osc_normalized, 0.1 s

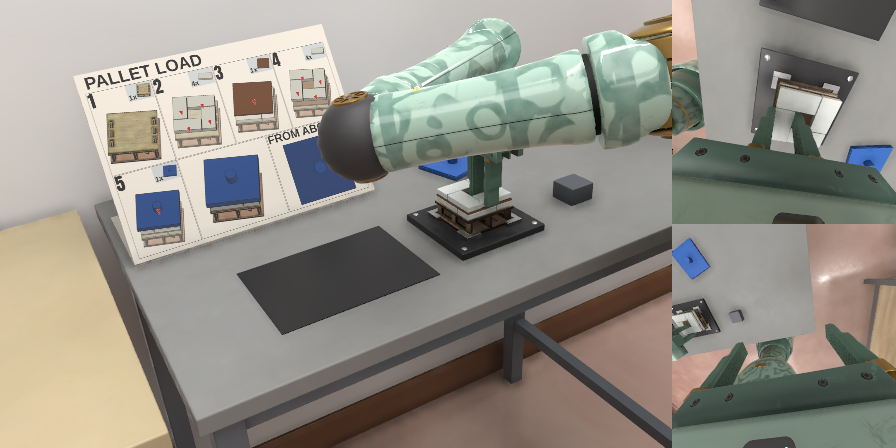R 425 -181 345, 0 0 -100, 0 -100 0, 110. L 403 207 67, 0 0 -100, 100 -2 0, 25. Camera -325 794 539, 79 -37 -48, -47 -88 -9

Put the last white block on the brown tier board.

[0.000, 0.000, 0.000, 0.000, 0.000, 0.000, -1.00, -0.002, -0.003, -0.003, 0.000, 0.000, 0.000, 0.37]
